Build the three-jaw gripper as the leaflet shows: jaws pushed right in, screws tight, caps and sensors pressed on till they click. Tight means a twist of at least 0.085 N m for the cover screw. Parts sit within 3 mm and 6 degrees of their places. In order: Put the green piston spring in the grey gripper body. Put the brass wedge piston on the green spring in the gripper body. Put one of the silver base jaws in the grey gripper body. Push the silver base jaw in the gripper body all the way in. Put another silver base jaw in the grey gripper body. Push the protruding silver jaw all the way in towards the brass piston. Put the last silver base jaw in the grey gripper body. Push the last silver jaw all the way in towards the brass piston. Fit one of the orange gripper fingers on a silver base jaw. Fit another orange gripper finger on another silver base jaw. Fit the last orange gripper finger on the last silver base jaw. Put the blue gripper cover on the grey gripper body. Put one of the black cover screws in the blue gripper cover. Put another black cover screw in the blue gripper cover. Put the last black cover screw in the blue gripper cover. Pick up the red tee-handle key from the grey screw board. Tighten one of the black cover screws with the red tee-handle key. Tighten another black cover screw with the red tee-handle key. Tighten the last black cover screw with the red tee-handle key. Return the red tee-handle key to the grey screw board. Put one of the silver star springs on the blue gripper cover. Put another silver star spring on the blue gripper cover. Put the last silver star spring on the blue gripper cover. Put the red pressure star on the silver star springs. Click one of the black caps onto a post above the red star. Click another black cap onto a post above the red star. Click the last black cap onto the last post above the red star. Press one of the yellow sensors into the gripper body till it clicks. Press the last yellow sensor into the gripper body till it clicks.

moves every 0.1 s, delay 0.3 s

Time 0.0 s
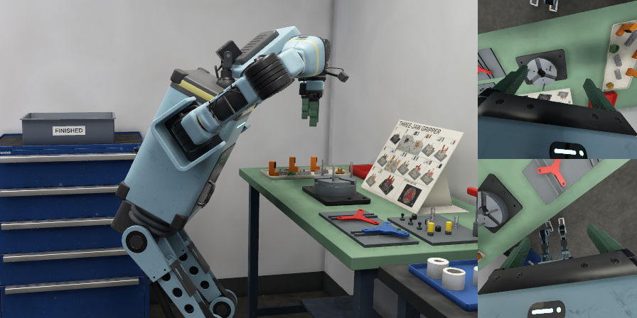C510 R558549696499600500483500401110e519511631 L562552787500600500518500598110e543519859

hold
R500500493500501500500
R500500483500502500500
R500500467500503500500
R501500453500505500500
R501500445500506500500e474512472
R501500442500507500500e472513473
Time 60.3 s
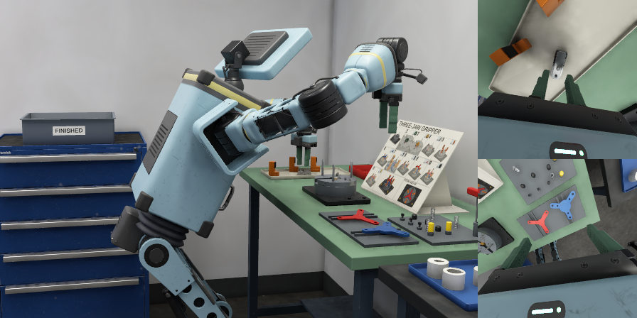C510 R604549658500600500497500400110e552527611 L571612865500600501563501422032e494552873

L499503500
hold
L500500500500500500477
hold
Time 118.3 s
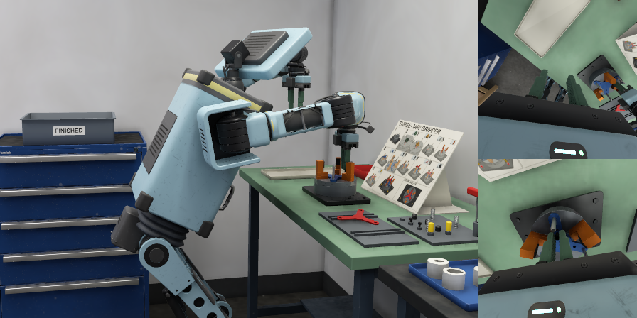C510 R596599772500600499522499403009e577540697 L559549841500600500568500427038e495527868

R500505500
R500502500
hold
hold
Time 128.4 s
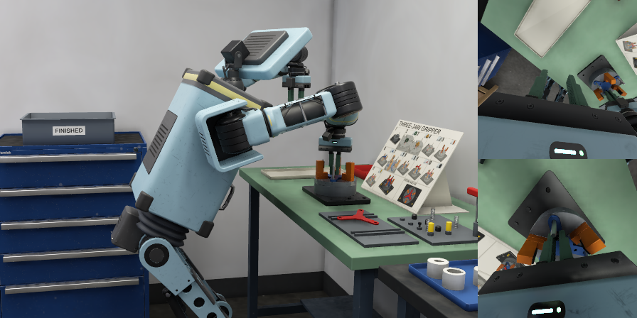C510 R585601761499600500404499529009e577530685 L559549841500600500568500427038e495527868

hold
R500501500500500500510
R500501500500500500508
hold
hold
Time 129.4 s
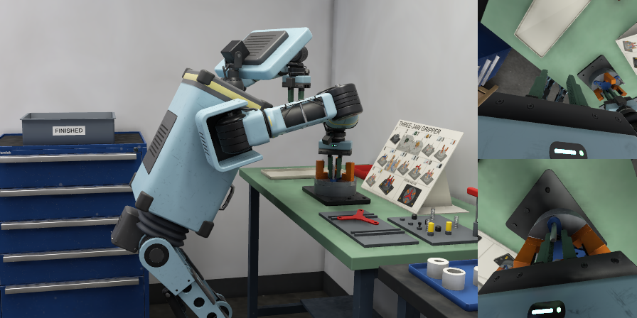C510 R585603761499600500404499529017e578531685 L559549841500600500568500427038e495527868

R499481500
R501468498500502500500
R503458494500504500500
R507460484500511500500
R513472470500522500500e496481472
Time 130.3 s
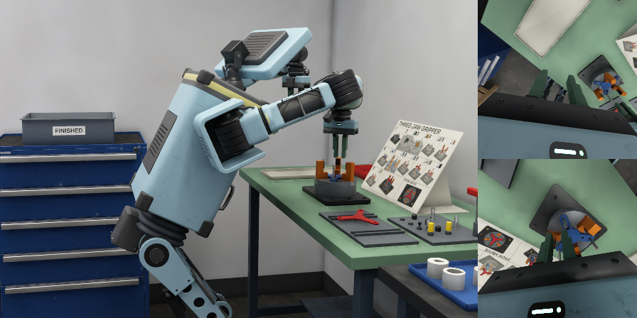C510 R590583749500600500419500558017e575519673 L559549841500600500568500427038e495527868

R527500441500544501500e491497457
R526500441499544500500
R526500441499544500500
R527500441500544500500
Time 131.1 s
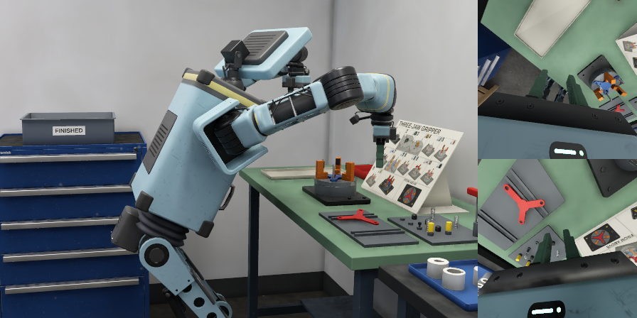C510 R612583701500600501529499596024e568519640 L559549841500600500568500427038e495527869

R525502445499541500500e493510483
R523507451500537500500
R518518462500529500500
R511534474499519500500
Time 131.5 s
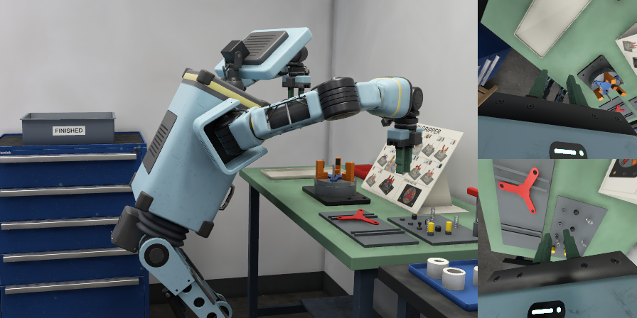C510 R623583676500600500581500558024e564525627 L559549841500600500568500426038e495527868

R506543487499510500500
R503546495
R501539499
R500527501
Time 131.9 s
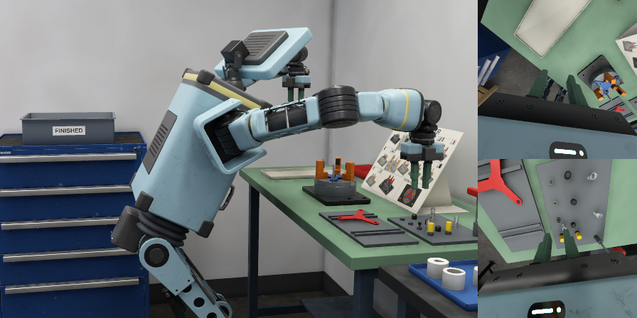C510 R630593661500600500597500524024e563530623 L559549841500600500568500427038e495527868

R500514501
R500507501
R500502500
hold
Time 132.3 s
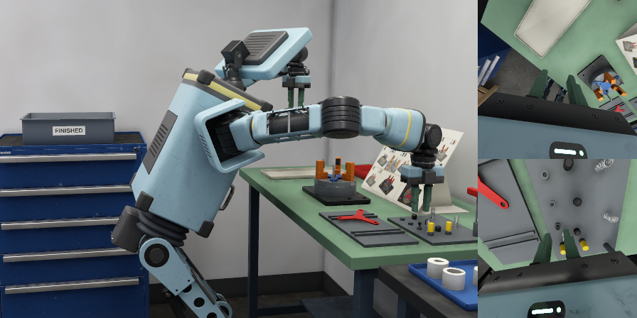C510 R630608660499600500598501522024e565537623 L559549841500600500568500427038e495527868

hold
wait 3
R500511501
R501521501
R501522500
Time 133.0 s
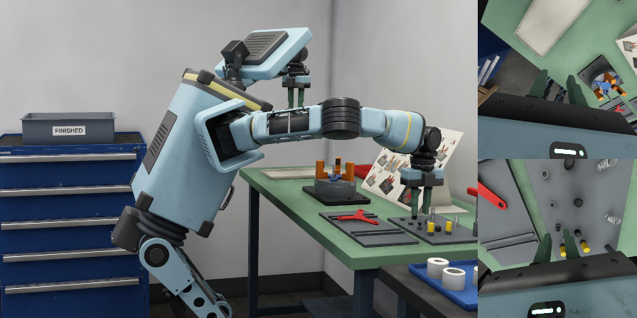C510 R630609660500600500597500522024e565537623 L559549841500600500568500426038e495527868

R501516500e502504502
R500509500e501501501
Re500500500
hold
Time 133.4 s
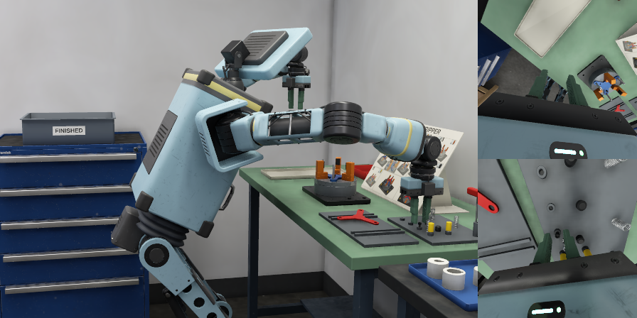C510 R631617661500600500597501522024e566540623 L559549841500600500568500426038e495527868

R500500500500500500476
hold
hold
hold
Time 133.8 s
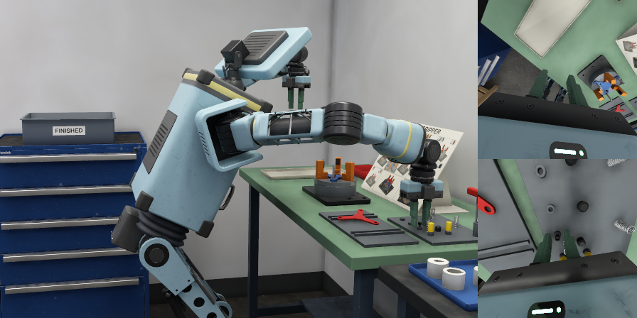C510 R631618661500600500597500522024e567540624 L559549841500600500568500427038e495527869

hold
hold
R500488500
R500475500
R500459500
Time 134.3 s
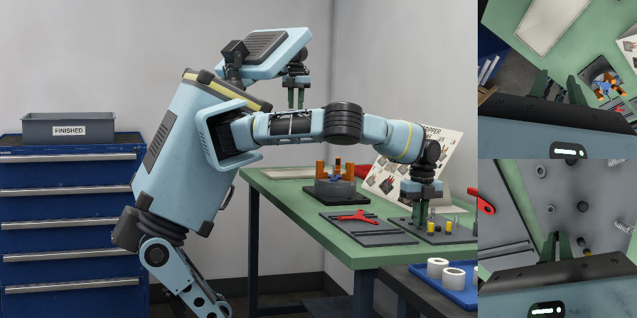C510 R631618661500600500597500522009e567540624 L559549841500600500568500427038e495527869

R499448500
R499442502e494477501
R498443505500499500500e495476504
R493455517500498500500e498480507
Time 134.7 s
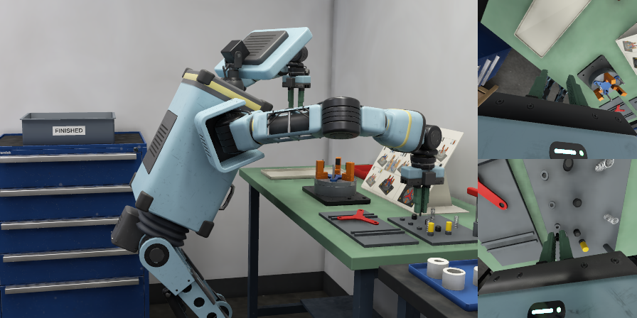C510 R631605661500600500597500522009e565537623 L559549841500600500568500426038e495527868

R487468530500496500500e500483509
R482484543500494501500e504488513
R478494553500493501500e506489517
R476500556500493500500
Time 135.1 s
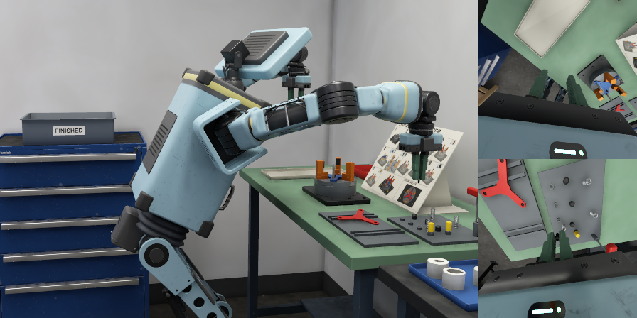C510 R628582668500600500597500526009e563526625 L559549841500600500568500426038e495527868

R476499557500493500500
R476500556501493500500
R477501556501493500500
R476500556500493500500e510490534
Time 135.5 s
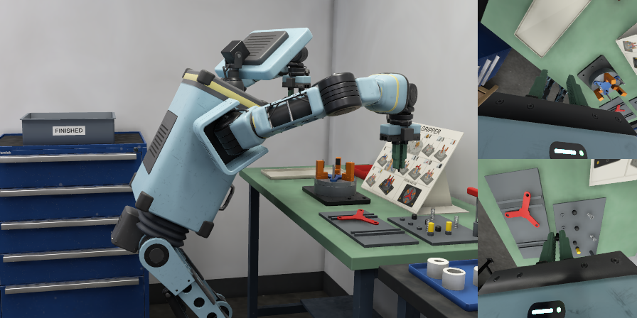C510 R618580691500600499593500536009e566521633 L559549841500600500568500426038e495527868

R476500556500492501500e509490538
R476500556501492500500e508492539
R476501556501493500500
R477499556500493500500
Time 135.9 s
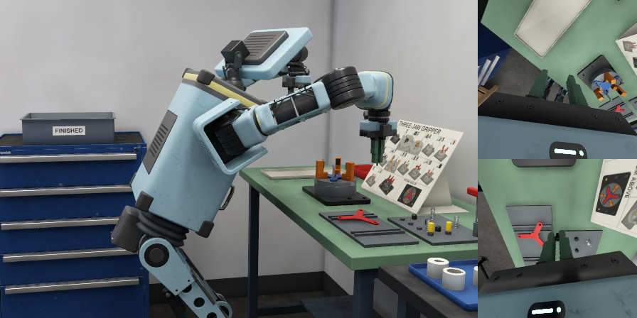C510 R607580715500600499589500546009e571517648 L559549841500600500568500426038e495527868

R477500556500493500500
R476500557501493500500
R476500556501493500500
R476500555500493500500
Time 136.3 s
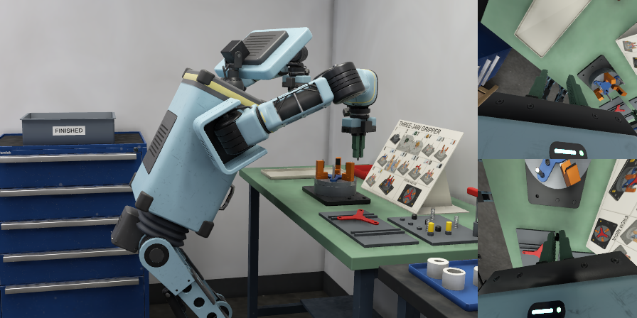C510 R597580740500600499584500555009e573516667 L559549841500600500568500426038e495527868

R476501555500492500500
R479507550500493500500
R483514541501495500500e492509539
R490525525501497500500e496511524
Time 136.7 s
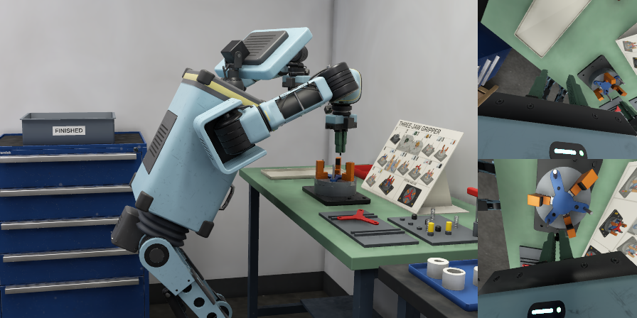C510 R588581761500600499578501563009e573516683 L559549841500600500568500426038e495527868

R496532510
R499527502
R500518500
R500509500
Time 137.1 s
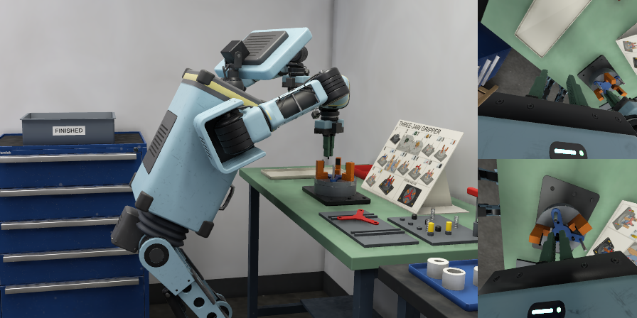C510 R581589776499600500574501568009e570520700 L559549841500600500568500427038e495527868

R500504500
hold
hold
hold
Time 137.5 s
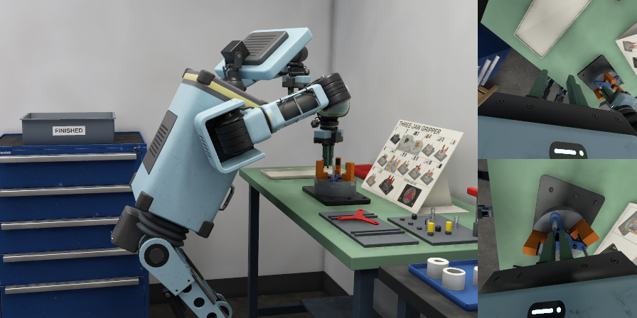C510 R581595776500600500574500568009e571524701 L559549841500600500568500426038e495527868

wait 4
R500507500
R500514501500499500500
R499515500
R500511500
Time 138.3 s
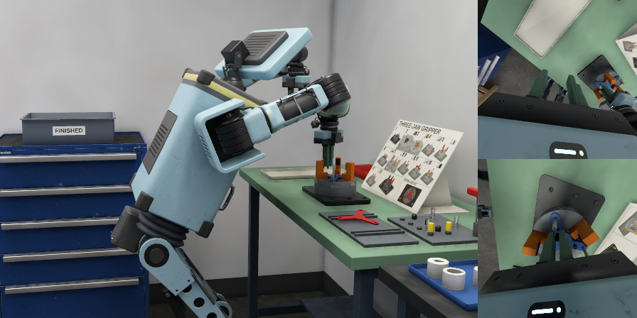C510 R581597776500600500574500568009e571525701 L559549841500600500568500426038e495527868

R500509500
R500508500
R500505500
hold
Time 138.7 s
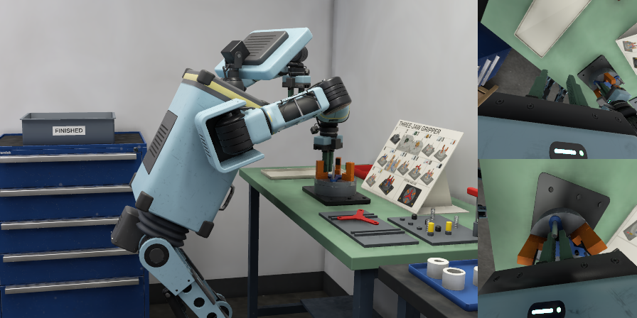C510 R581602776499600500573500568009e572528702 L559549841500600500568500427038e495527868

hold
hold
R499500499499500500510
R499500499499500500508
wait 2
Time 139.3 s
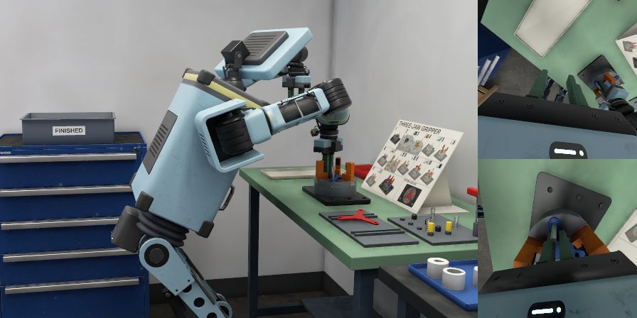C510 R581603776500600500573500568009e572528702 L559549841500600500568500427038e495527868

hold
hold
hold
hold
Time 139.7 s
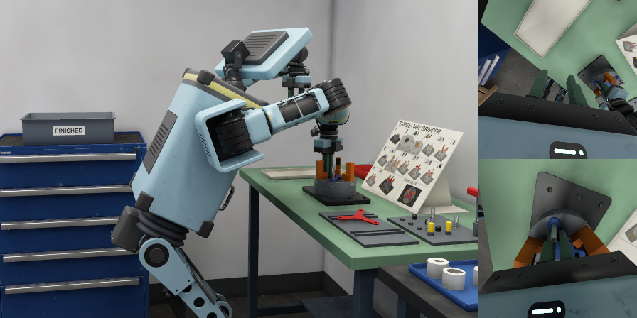C510 R581603776500600500573500568012e572528702 L559549841500600500568500427038e495527868

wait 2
R500494500
R500485500
R500472500
R500461500
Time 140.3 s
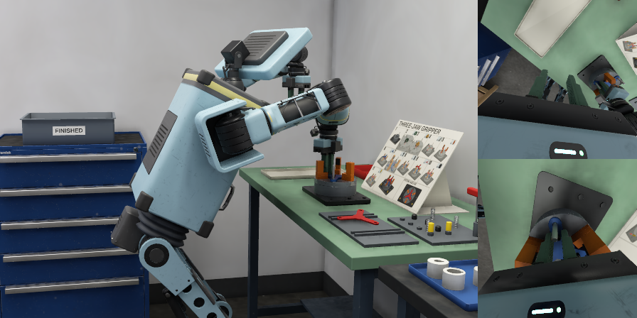C510 R581603776500600499573501568017e572528702 L559549841500600500568500426038e495527868

R500458500500499500500
R499464500500496500500
R500475500500494500500
R500485500500493500500
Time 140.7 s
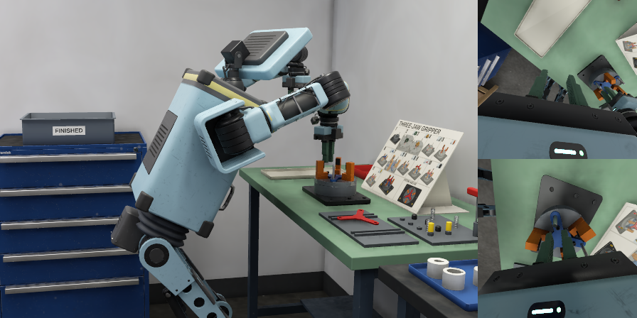C510 R581588776500600500573500569017e570521701 L559549841500600500568500426038e495527868

R500493500500494500500
hold
hold
hold
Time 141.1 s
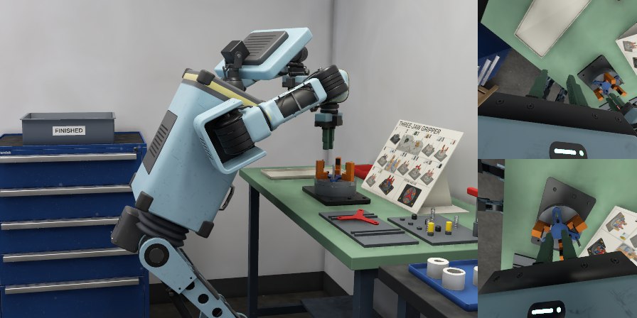C510 R581580776500600500567500575017e569519700 L559549841500600500568500426038e495527868

B503498503
B510491512
B519483523
R503501499 B526477532
B529475534
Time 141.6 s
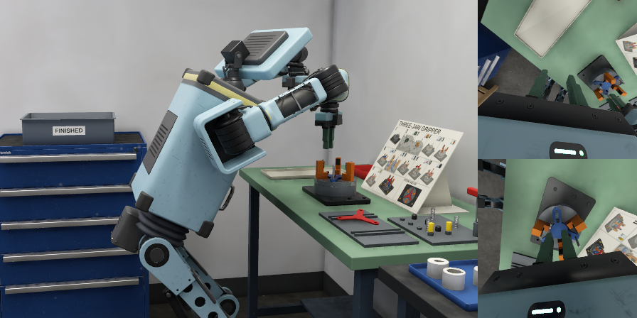C510 R581580777500600500565500576017e571518701 L559549842500600500568500427038e495527868

B526477532
B519483524
B509492512
hold
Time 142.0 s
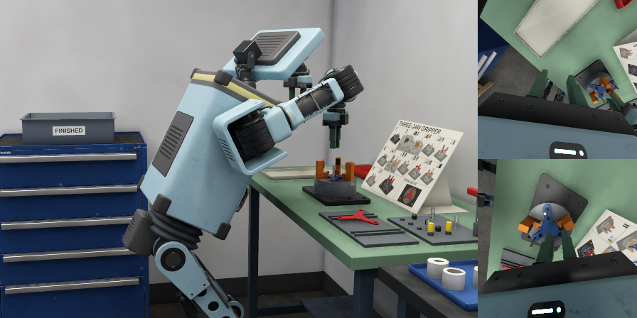C510 R590580780500600500558500582017e587518704 L562549842500600500575500434038e495527863

hold
hold
hold
hold
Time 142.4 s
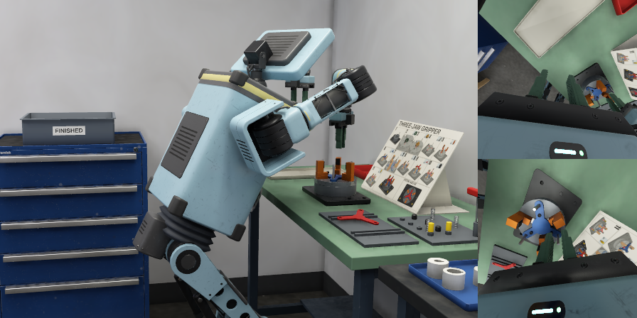C510 R593580782500600500555500583017e590518705 L562549843500600500577500436038e495527862

hold
hold
R505500489500502500521
R512500476500504500500
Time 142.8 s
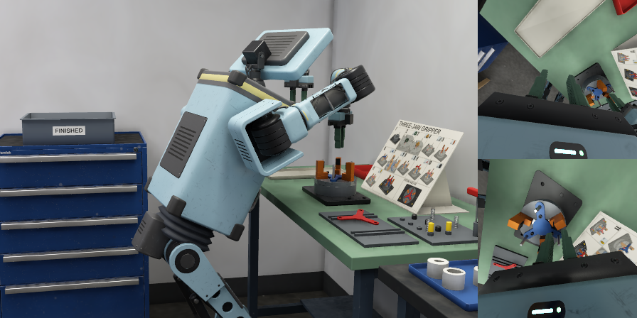C510 R592580782500600500555500583017e590518705 L562549843500600500577500436038e494527862

R519499460500506500500
R523499449500508500500
R526499443500509500500
R527500442500509500500
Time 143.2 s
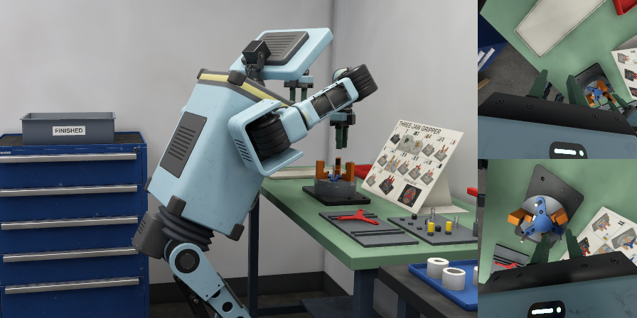C510 R595580777500600500558500582038e592517700 L562549844500600500577500436038e494527862

R527499442500509500500
R527499442500509501500
R527499441499509501500e499500449
R527499441499509500500
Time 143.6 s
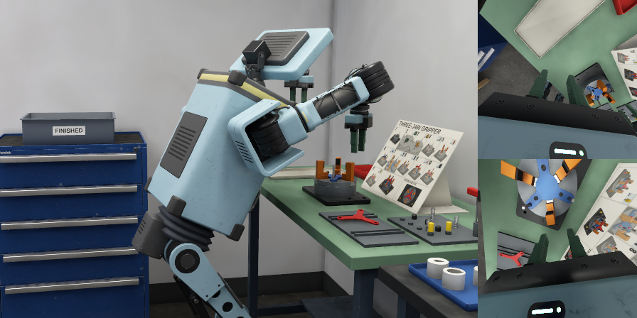C510 R607579751501600500569499573038e599515671 L562549843500600500577500436038e494527862

R527499442500509500500
R527500443500509500500
R527500442499509500500
R527500442499510500500
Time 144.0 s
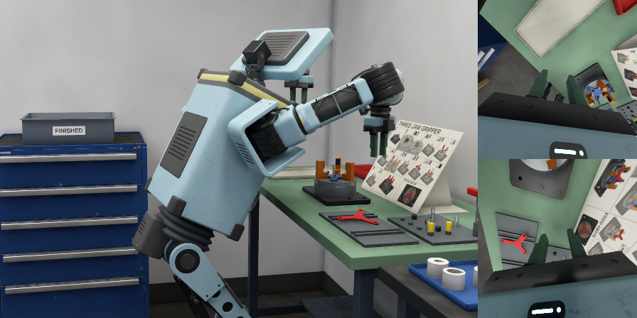C510 R617579728500600500577500564038e598516653 L562549843500600500577500436038e494527862

R527499442500510500500e490518461
R527499442500509500500
R527500441500509500500
R527500442499509500500
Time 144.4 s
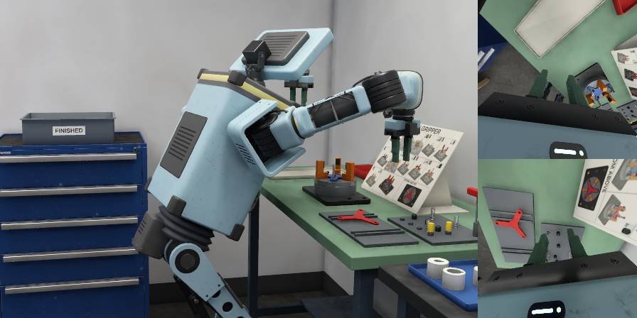C510 R629579703500600500585500552038e594521634 L562549843500600500577500436038e494527862

R527499442499509499500
R527500442500509499500
R526500444500509500500e491505487
R525500447499509500500
